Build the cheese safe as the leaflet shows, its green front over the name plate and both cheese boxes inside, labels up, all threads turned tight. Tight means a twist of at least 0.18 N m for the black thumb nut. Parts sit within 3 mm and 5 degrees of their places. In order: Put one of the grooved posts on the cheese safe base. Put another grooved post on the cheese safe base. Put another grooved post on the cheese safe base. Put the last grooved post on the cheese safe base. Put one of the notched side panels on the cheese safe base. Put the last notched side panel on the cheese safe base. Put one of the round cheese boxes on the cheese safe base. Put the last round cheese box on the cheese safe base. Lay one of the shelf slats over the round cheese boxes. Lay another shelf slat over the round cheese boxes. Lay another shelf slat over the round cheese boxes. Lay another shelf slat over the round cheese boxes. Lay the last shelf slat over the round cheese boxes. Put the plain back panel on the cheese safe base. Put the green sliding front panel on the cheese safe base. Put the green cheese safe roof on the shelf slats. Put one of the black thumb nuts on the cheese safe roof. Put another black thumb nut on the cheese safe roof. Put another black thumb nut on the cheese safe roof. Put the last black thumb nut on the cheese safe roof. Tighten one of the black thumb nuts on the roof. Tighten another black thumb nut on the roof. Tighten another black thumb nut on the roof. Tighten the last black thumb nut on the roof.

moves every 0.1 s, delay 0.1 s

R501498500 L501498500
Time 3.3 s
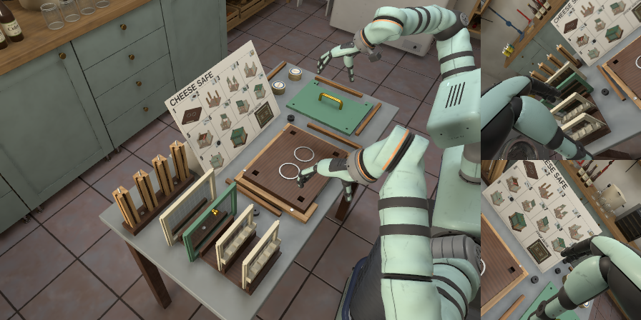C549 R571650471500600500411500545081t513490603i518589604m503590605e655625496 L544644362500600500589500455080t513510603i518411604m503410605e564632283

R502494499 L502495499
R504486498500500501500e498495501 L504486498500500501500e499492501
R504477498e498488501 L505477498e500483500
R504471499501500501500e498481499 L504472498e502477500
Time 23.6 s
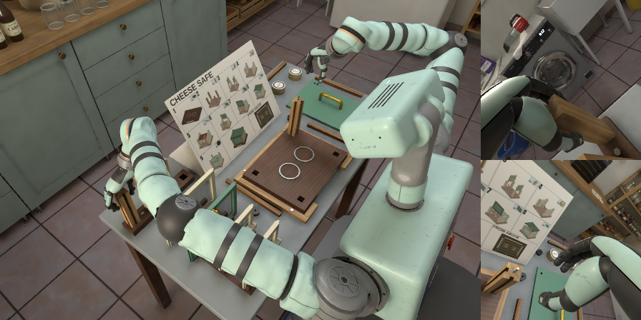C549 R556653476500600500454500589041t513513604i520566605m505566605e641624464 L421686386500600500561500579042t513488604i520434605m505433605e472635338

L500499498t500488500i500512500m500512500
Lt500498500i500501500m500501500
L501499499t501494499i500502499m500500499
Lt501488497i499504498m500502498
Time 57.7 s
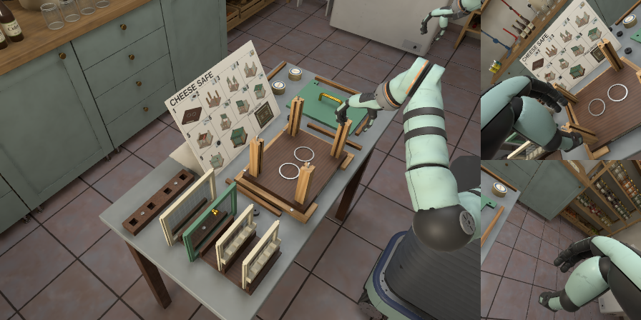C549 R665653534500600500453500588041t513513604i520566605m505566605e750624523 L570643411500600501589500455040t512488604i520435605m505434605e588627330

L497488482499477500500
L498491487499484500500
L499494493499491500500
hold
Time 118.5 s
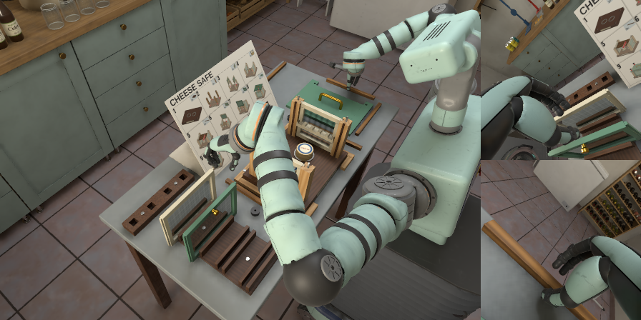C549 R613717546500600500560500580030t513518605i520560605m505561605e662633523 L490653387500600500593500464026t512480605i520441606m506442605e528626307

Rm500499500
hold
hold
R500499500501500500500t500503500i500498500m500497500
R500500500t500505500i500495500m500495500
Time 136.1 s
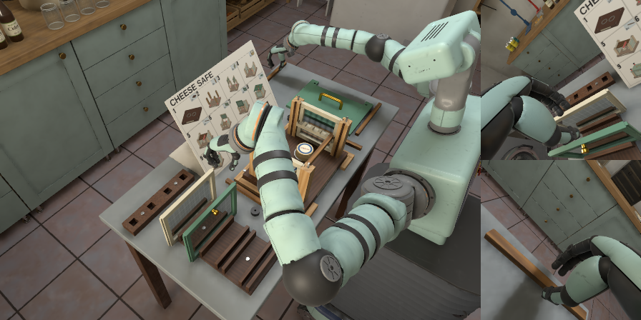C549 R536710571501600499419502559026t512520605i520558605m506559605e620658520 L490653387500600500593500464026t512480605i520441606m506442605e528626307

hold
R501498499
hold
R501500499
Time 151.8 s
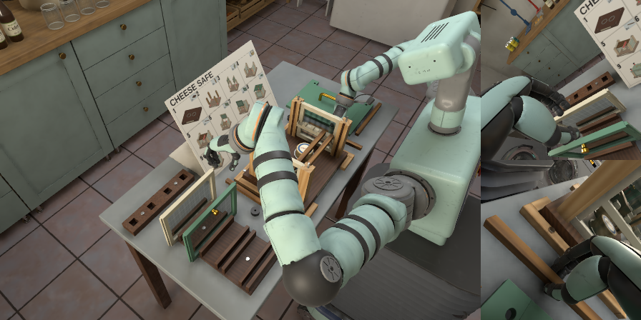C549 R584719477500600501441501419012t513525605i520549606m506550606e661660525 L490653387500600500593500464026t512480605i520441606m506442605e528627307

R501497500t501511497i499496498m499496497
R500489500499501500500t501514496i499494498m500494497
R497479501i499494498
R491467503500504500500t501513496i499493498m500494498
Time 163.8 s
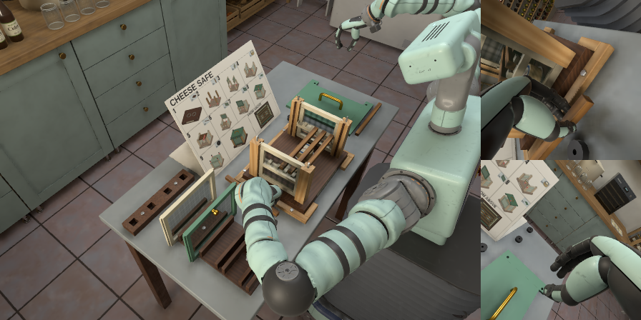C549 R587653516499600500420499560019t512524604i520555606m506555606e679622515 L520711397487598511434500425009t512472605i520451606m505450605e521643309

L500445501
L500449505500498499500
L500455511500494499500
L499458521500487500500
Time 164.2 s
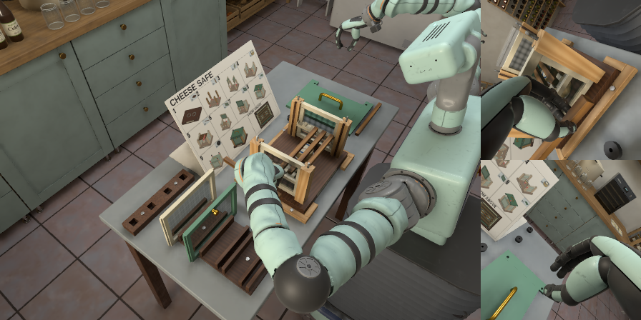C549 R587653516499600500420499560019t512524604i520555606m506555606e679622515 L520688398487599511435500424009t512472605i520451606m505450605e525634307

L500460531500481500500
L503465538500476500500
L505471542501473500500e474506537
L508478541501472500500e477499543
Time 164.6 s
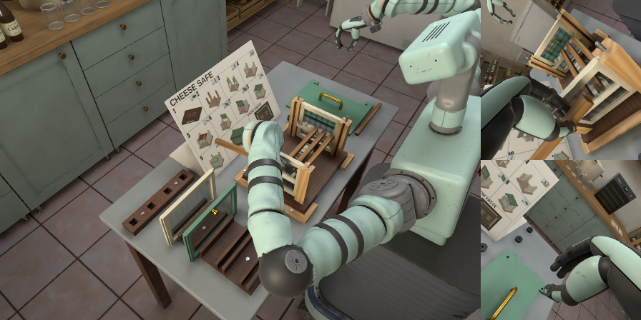C549 R587653516499600500420499560019t512524604i520555606m506555606e679622515 L520672410485599506457499410009t512472605i520451606m505450605e517637316

L512483539501472500500
L516490539501471501500
L519496540501470501500
L523498539501469500500
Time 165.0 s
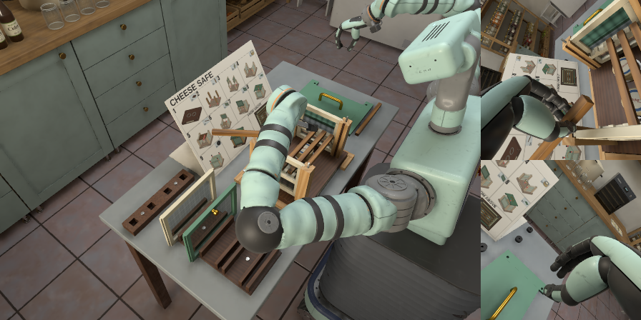C549 R587653516499600500420499560019t512524604i520555606m506555606e679622515 L524665428483599499499499400009t512472605i520451606m505450605e508634337

L527499537500469500500
L532499535500468501500
L535500532500469501500
L535503527500472501500
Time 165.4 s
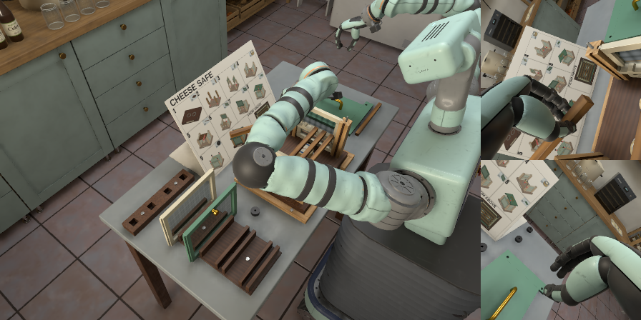C549 R587653516499600500420499560019t512524604i520555606m506555606e679622515 L535664445486599491545498411009t512472605i520451606m505450605e509623366

R501498498 L532506522501475501500
L526510516501480501500
L519512510501485501500
L510508504501492500500
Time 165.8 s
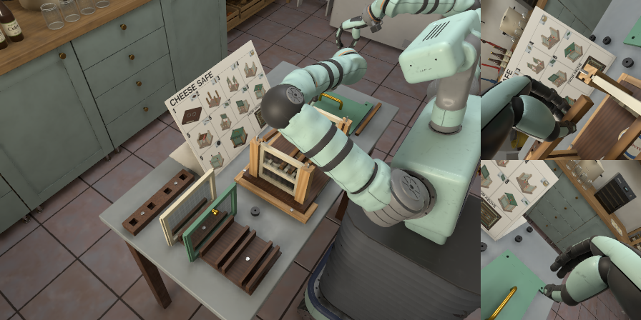C549 R587653516499600500420499560019t512524604i520555606m506555606e679622515 L547667455488598487573499431009t512472605i520451606m505450605e523609390

hold
hold
L501498498
L501499498499500501500
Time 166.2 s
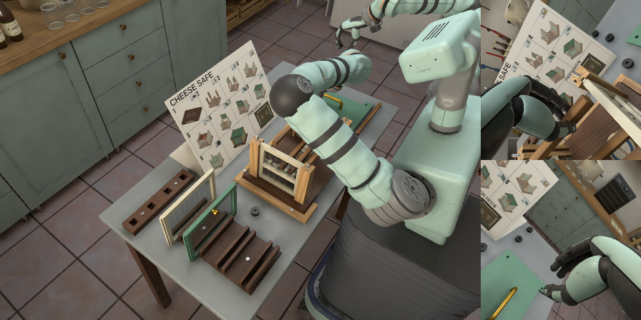C549 R587653516499600500420499560019t512524604i520555606m506555606e679622515 L551670457490598486580500439009t512472605i520451606m505450605e526608394

L500502499496498503500
L500505499494497505500
L500505499496498504500
L500505499
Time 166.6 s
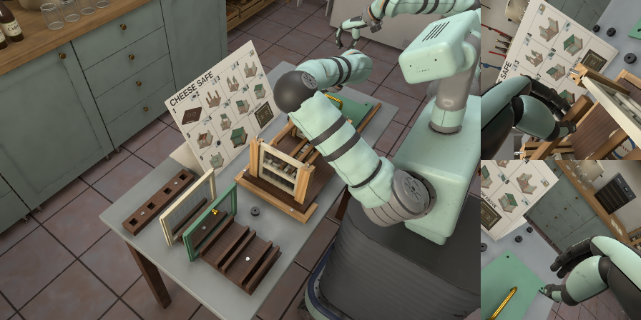C549 R587653516499600500420499560019t512524604i520555606m506555606e679622514 L551671457486597480581500441009t512472605i520451606m505450605e529607397

L501504499
L502504500
L502506501e497510506
L501508500501500499500e494512504
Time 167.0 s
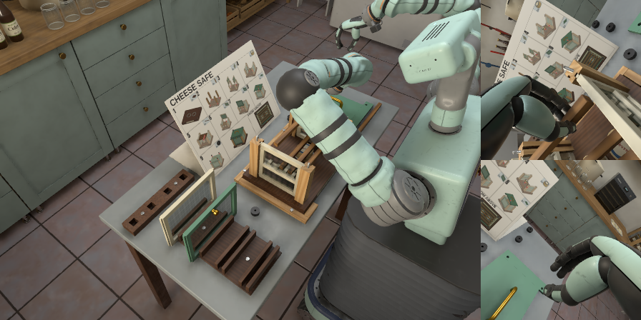C549 R587653516499600500420499560019t512524604i520555606m506555606e679622515 L551674458485597479581500442009t512472605i520451606m505450605e530608399

L500514498502500498500
L499521496503500497500
L499528497503500498500
L500529498
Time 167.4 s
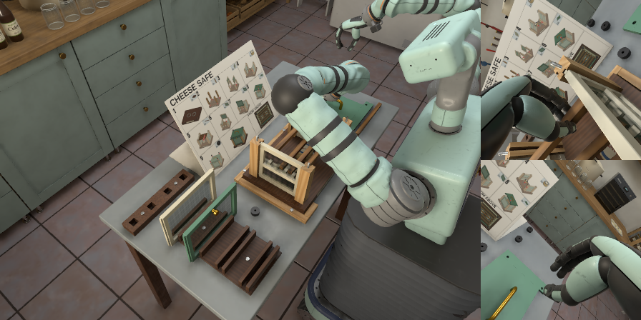C549 R587653516499600500420499560019t512524604i520555606m506555606e679622515 L551681458488598482581499442009t512472605i520451606m505450605e527613400

L501518498
L501505499
hold
L500498498
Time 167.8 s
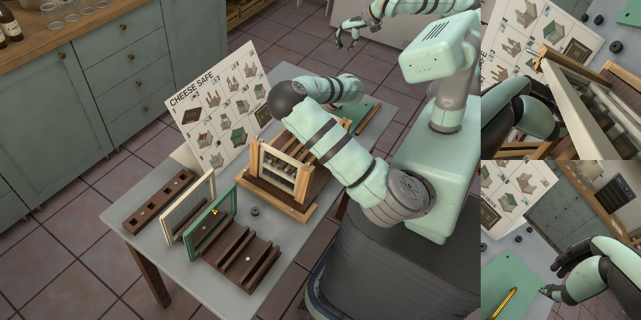C549 R587653516499600500420499560019t512524604i520555606m506555606e679622514 L551690458488598483581500442009t512472605i520451606m505450605e526618402

hold
hold
hold
L499498498
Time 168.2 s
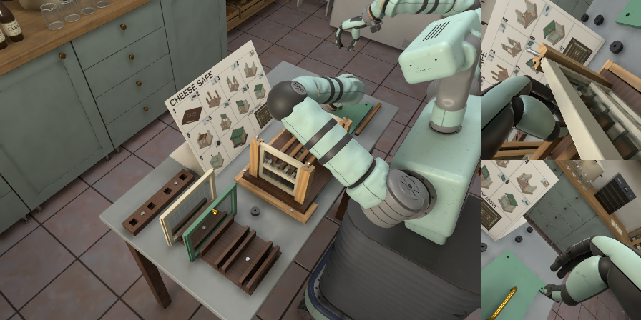C549 R587653516499600500420499560019t512524604i520555606m506555606e679622515 L551690457488598483581500442009t512472605i520451606m505450605e526618402

hold
L500499498
hold
hold
L500500499
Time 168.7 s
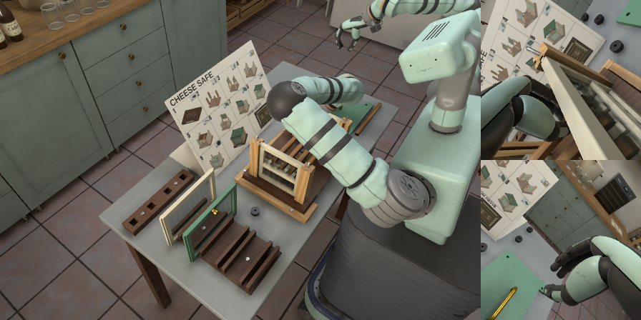C549 R587653516499600500420499560019t512524604i520555606m506555606e679622514 L551690457488598483581500442009t512472605i520451606m505450605e526618402

L500503499500499501500
L501504499
L501504499500500500500
L500504499
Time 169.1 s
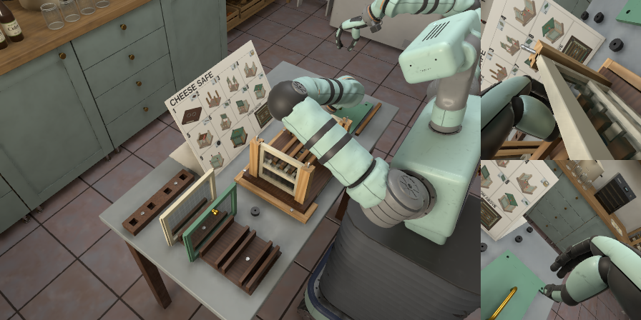C549 R587653516499600500420499560019t512524604i520555606m506555606e679622514 L551691457488598483582500442009t512472605i520451606m505450605e526619403

L500503498
L500501498
hold
hold
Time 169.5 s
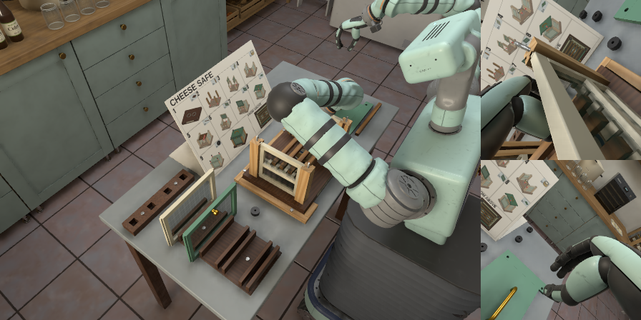C549 R587653516499600500420499560019t512524604i520555606m506555606e679622515 L551693457488598483582500442009t512472605i520451606m505450605e526620403

R503506502t500498500i500502499m500502499 L500499499t501493498i499505498m500503498
R506514505 Lt500501500i500501500m500501500
R510521508i500502500 L500498499i500499500m500499500
R513529512 Lt500501500i500498500m500498500
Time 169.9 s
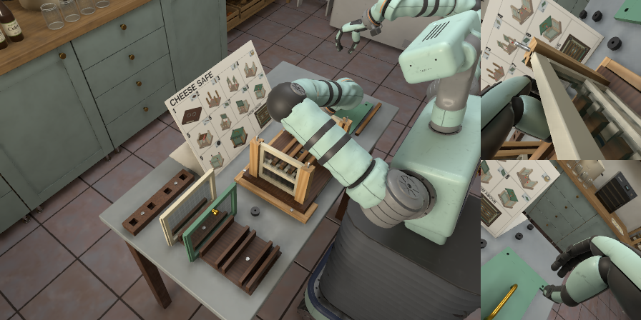C549 R589658518499600500420499560021t512522604i520556605m506556605e681623514 L551693457488598483582500442011t512474605i520450606m505449605e526620403

R516537515 L500498499t500501500i500497500m500497500
R518542517 L500496499t500502500i500497500m500497500
R519545518 L500489499t500504500i500496500m500497500
R519546519 L499481498t501502500i500496500m500499500e498494494
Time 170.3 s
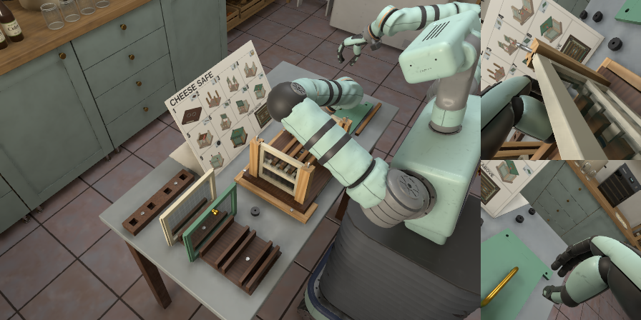C549 R596676526499600500420499560023t512522604i520557605m506557605e689627511 L551692458488598483582500442016t511475605i520447606m505446605e526620403

R519546519 L496474494501500500500i500498500
R519546518500500499500 L491471488
R519544517 L483474479501500499500i500501500
R517540516 L475479471502500498500t500499500i500501499
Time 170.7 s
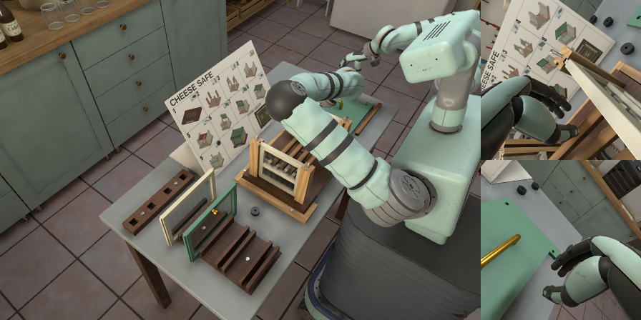C549 R603694533500600500420500560023t512522604i520557605m506557605e693629509 L549683455488598484582501442019t512477605i520444606m505445605e525614397

R513531513 L468481463503501498500
R510522509 L463480458503501498500e474506436
R506511504 L462478456503500497500e479510430
L462478456503500497500
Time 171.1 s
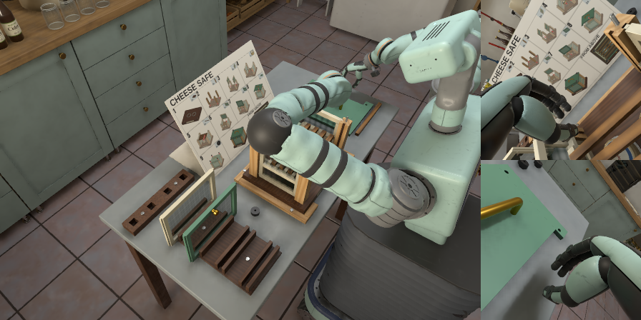C549 R610710540500600500420500560023t512522604i520557605m506557605e692630510 L534673438492599489581501441018t512476605i520445605m505445605e514613373

L462478456503501498500
R501498499 L462478456502501498500
L462478456502500498500
L462479456503500498500
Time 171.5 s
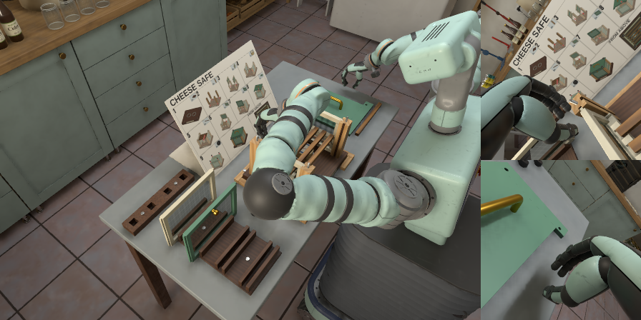C549 R610710540500600500420500560023t512522604i520557605m506557605e692631510 L517663420495600494580500440018t512476605i520445605m505445605e512618340

L463480458503500498500
L466480461503500498500
L473483469502501498500
L481488477
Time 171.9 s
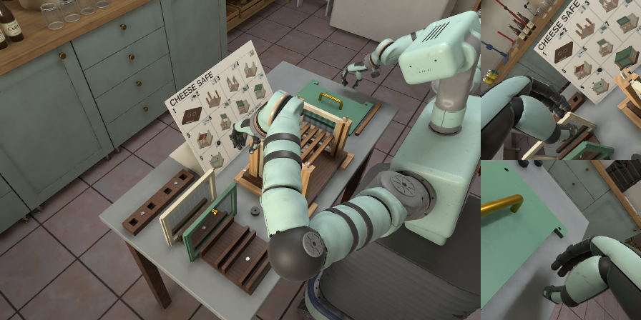C549 R610710540500600500420500560023t512522604i520557605m506557605e692631510 L502655402499600500580501440018t512476605i520445605m505445605e522623316

L490493488500500500500
L497497496
hold
hold
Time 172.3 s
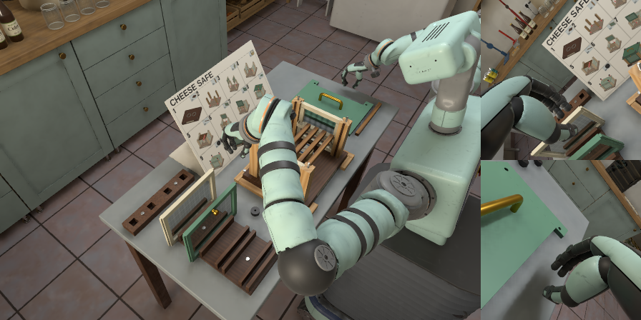C549 R610710540500600500420500560023t512522604i520557605m506557605e691631510 L498653398500600500579500439018t512476605i520445605m505445605e526624311

hold
hold
L502499500
hold
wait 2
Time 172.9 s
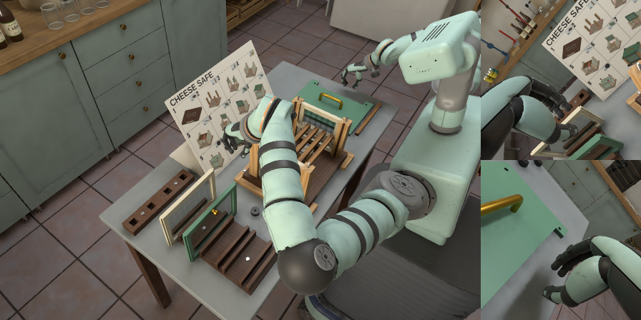C549 R610710540500600500420500560023t512522604i520557605m506557605e691631510 L498653398500600500580500439018t512476605i520445605m505445605e526624311

B497502500
B488509500
B477517499
B466525499
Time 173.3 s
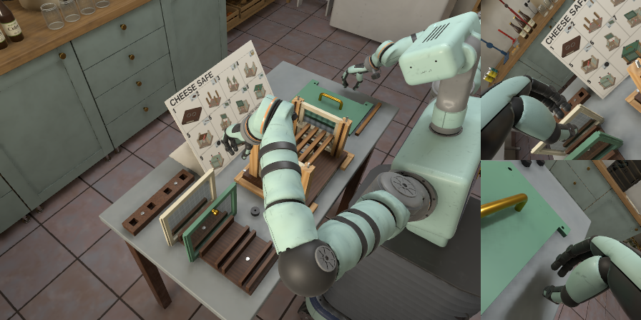C549 R611712537501600499420501560023t512522604i520557605m506557605e692631508 L499654396500600499579499439018t512476605i520445605m505445605e527624308

B458531499
L501498495501500500500 B455533498
B455533498
B460530499
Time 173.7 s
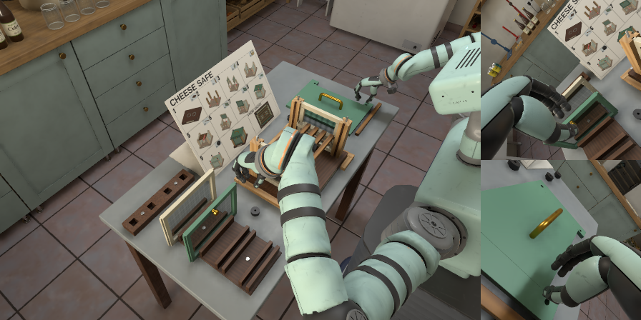C549 R619710513500600500420500560023t512522604i520557605m506557605e699631487 L506653372500600501579501439018t512476605i520445605m505445605e533624288

L499500503 B468524499
B478516500
B489508500
hold
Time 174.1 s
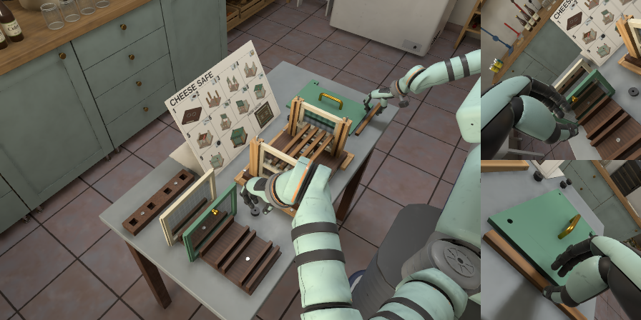C549 R623710498500600501420500561023t512522604i520557605m506557605e704631470 L510653357500600501579501439018t512476605i520445605m505445605e537624272

hold
hold
hold
hold
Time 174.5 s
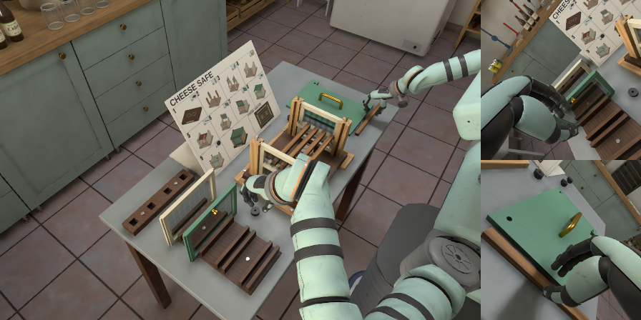C549 R622711500501600500420501561023t512522604i520557605m506557605e704631469 L510653359500600500579500439018t512476605i520445605m505445605e537624271

hold
hold
hold
R500502501
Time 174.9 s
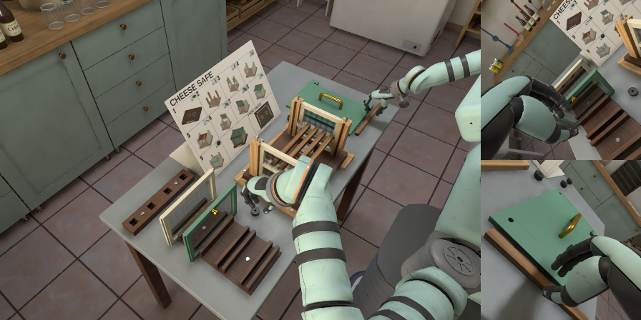C549 R623710499500600500420500561023t512522604i520557605m506557605e704631469 L510653358500600500579500439018t512476605i520445605m505445605e537624270

R500504502
R500503501
hold
hold
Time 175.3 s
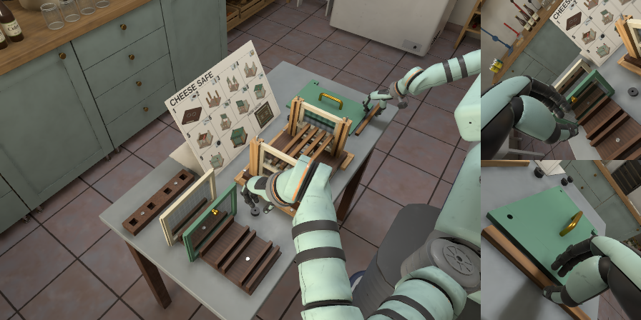C549 R622712500500600500420500561023t512522604i520557605m506557605e703631470 L510653358500600500579500439018t512476605i520445605m505445605e537624270

hold
R500501499
R500503498501500501500
R501506498
R501508499
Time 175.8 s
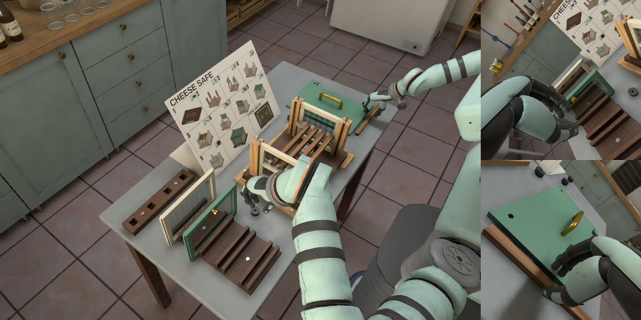C549 R622713500500600501420500561023t512522604i520557605m506557605e703631470 L510653358500600500579500439018t512476605i520445605m505445605e537624270

R501508499
R501506499
R502502498
R503500497
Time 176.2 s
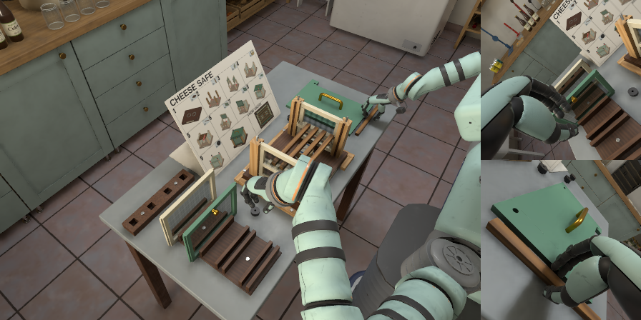C549 R622717500500600501420499561022t512522604i520556605m506556605e701632471 L510653358500600500579500439018t512476605i520445605m505445605e537624270

R504499497
R504499497
R505499496
R505498496
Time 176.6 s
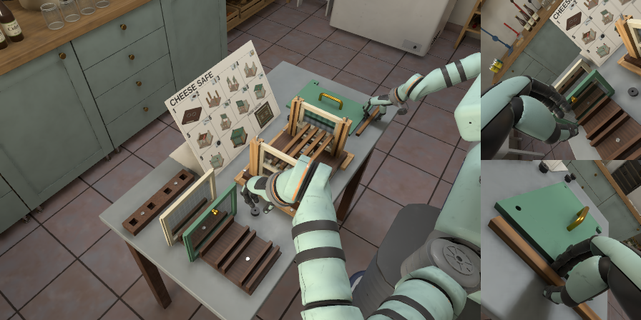C549 R624717499500600501421499561022t512522604i520557605m506556605e702632471 L510653358500600500579500439018t512476605i520445605m505445605e537624270

R501498498
R498498501
R498498502
hold
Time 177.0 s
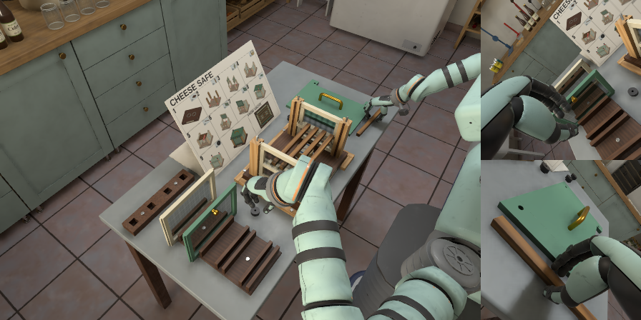C549 R624717498500600501420499561023t512522604i520557605m506556605e703632470 L510653358500600500579500439018t512476605i520445605m505445605e537624270

hold
hold
R501500499500504500500t500505500i500495500m500496501
R502501498500508499500
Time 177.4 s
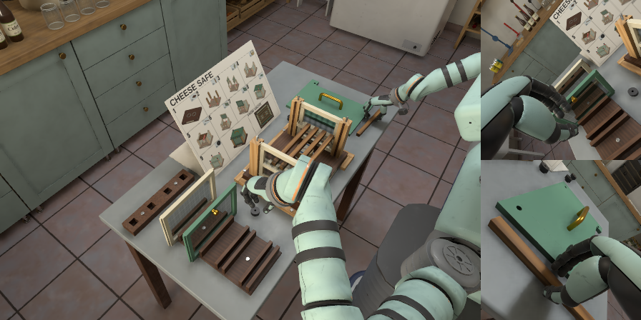C549 R624717499500600501421499561022t512522604i520557605m506556605e703632471 L510653358500600500579500439018t512476605i520445605m505445605e537624270

R501502498t500505500i500494500m500495500
R500502499t500504500i500494500m500494500
R501501499t500504500i500494500m500494500
R501500499t500501500i499498500m499499500
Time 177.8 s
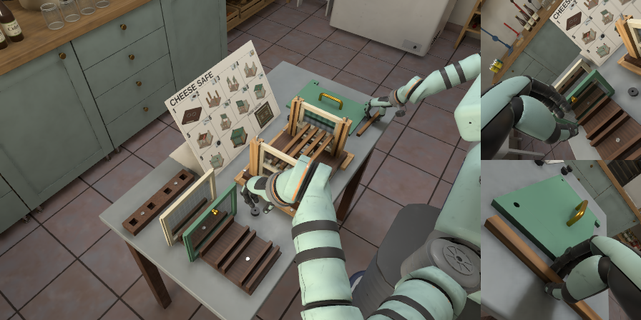C549 R624719498501600501425500566012t512526605i521550606m506551606e702632471 L510653358500600500579500439018t512476605i520445605m505445605e537624270

Rt501506498i499497498m499498498
Rt502512496i499496498m499497497
Rt502515495i499494497m500495497
R501497499
